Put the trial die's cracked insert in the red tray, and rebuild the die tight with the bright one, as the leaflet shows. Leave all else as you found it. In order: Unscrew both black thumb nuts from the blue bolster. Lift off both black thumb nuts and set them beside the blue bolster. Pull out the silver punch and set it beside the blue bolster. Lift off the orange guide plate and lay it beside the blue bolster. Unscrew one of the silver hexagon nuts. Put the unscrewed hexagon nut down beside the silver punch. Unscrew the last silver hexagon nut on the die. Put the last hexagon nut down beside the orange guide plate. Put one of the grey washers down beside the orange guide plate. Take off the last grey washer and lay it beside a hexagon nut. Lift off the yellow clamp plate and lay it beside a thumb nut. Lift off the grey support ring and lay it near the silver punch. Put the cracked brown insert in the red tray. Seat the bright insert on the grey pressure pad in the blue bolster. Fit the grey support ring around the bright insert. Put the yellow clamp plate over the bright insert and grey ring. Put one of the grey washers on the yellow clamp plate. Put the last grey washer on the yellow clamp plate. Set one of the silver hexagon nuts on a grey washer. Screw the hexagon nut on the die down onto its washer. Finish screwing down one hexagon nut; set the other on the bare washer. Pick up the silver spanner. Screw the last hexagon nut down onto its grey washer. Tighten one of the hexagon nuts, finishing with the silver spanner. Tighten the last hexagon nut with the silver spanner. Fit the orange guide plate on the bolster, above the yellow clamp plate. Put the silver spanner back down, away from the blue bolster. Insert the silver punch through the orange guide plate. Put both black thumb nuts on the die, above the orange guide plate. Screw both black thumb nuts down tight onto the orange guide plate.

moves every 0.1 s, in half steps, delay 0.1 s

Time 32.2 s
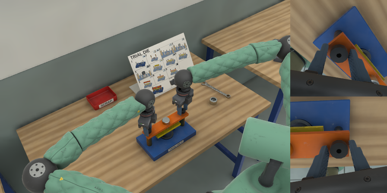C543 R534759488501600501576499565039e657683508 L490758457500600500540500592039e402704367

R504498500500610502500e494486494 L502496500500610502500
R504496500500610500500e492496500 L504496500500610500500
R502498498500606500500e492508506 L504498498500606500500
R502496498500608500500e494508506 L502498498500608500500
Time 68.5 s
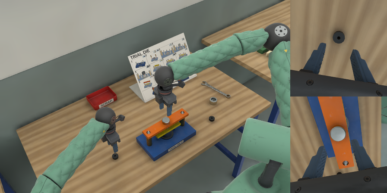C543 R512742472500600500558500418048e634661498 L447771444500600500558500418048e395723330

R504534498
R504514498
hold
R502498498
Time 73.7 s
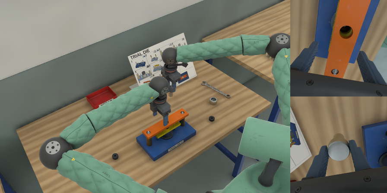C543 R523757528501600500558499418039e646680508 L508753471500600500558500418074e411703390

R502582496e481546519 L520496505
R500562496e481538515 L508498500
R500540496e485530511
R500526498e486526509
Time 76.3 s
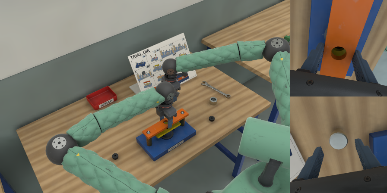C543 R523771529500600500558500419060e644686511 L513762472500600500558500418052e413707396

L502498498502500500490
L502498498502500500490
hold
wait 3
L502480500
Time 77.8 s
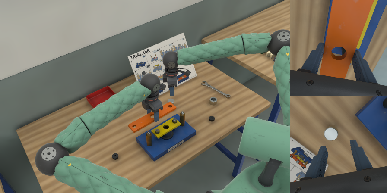C543 R523755521500600501495501400034e646673505 L494750472500600500557500418052e408705383

R505486430500598502500e481452473 L404490502
R507492426500600502500e477450469 L402490502
R507496424498600502500e473448467 L404488500
R505498424498600502500e470448463 L404492500
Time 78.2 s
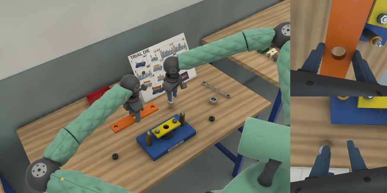C543 R523753506500600501428501430032e644659497 L472750473500600500557500418052e402709370

R505498424500600500500e464444458 L404498502
R505498426500600500500e460442452 L410518502
R505496426500602502500e458438444 L422540501
R507496434500588502500e468462463 L446566500
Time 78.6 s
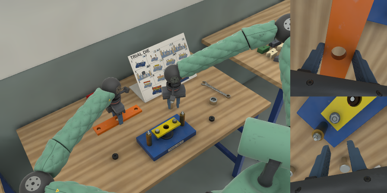C543 R523753489500600501400500500032e639644485 L451755473500600500557500418052e399713360

R506496450498566502500e486500499 L472582501
R505500470498540502500e491520520 L492590504
R504500490500514500500e489518518 L502590502
L504580500
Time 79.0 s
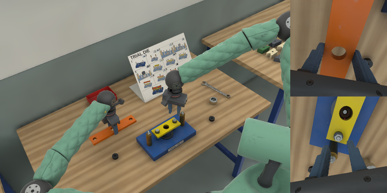C543 R524753480500600500409500541032e637639480 L444775474500600500558500418052e397721356

R502496496500500500500 L504560498
L504536496
L504524496
L504508500
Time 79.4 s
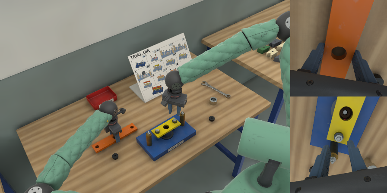C543 R524753480500600501409500542032e637639480 L444789473500600500558500418052e397728356

L504498500500500500522
L504498500
R502496500
hold
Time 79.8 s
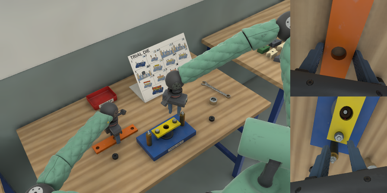C543 R524753480500600501409500541032e637639480 L445791473500600500558500418067e397729356

hold
hold
hold
L502496498
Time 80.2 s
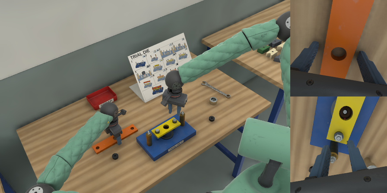C543 R524753480500600500409500541032e637640481 L444791473500600500558500418074e397729356

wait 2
R504510500e489524522 L502488500e502492510
R504530500e492546542 L502474500
R504544502e486550545 L502456500
R506550502500502500500e478538535 L502442498
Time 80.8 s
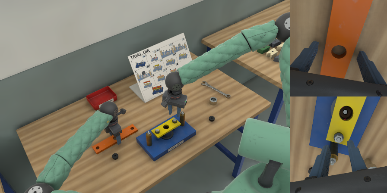C543 R524756480500600501409500541032e637643484 L444789473500600501558500418074e397727356

R504542498e475526523 L502434498
R502530496e477520515 L502432496
R502516498e483516511 L502442498
R502504500500500502468e490512510 L504460498
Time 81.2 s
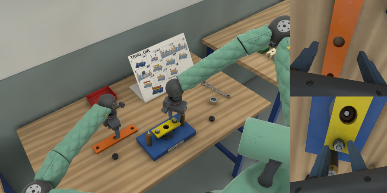C543 R524766481500600501409500542032e634648488 L444776473500600501558500418074e397722356

L504476500
L502488500
hold
hold
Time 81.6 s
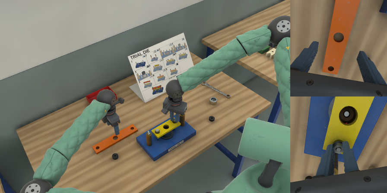C543 R524767481500600500409499542016e634648488 L444771473500600500558500418074e397720356

hold
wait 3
R504498498500472500500
R504498498500426498500e506548538
R504496498500398498500e510560546
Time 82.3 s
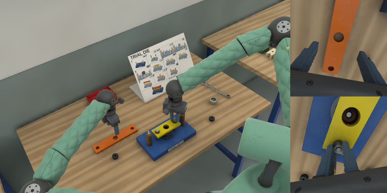C543 R524767481500600501404500527016e635650489 L444771473500600500558500418074e397720356

R502496498498388500500e510566546
R502498498498388500500
R502498498500392500500e506562540
R502498498500390500500
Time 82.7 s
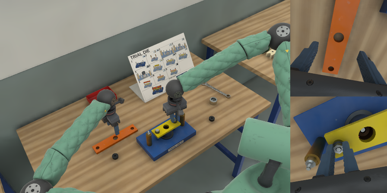C543 R524767481500600500415500447016e639661498 L444771473500600500558500418074e397721356

R502498498500390500500e503558534
R502498498500394498500e499550528
R502498498500392498500e499550526
R502498498500390500500
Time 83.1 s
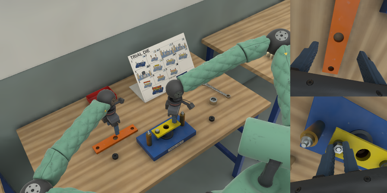C543 R524767481500600501482501402016e642671504 L444771473500600500558500418074e397720356

R502498498498388500500e499550524
R502498496498388500500
R502498496500390500500e495544520
R502498496500390500500
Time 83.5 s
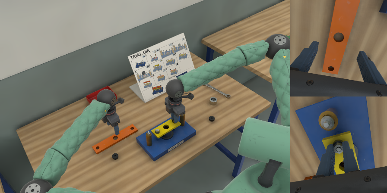C543 R524767481500600500561500421016e644680508 L444771473500600500558500418074e397720356

R502498496500390500500e495544518
R502498496500392500500
R502498496500390498500e493542516
R502498496500390498500e493538514
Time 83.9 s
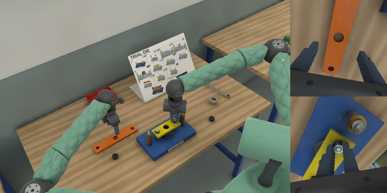C543 R524766481500600500600500492016e645688512 L444771473500600500558500418074e397720356

R502498496500388500500e493536512
R502498496498392500500
R502498496498390500500e493540512
R502496496500390500500
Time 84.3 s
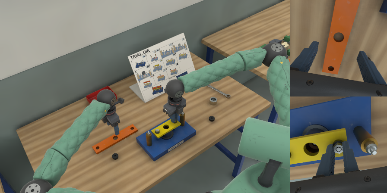C543 R524766481500600500573500569016e645695514 L444771473500600500558500418074e397720356

R502498496500390500500e492536510
R502498496500420498500
R502498496500464500500
hold
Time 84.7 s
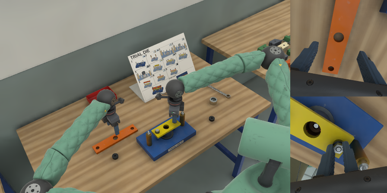C543 R524766481500600501514499599016e645700515 L444771473500600500558500418074e397721356

hold
R502498498500500500500
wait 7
R502498500500500500511
hold
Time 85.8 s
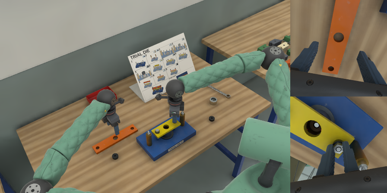C543 R524766481500600501512499599016e645701515 L444771473500600500558500418074e397721356

hold
hold
hold
R504496496500532500500
R502496496500576500500e492490498
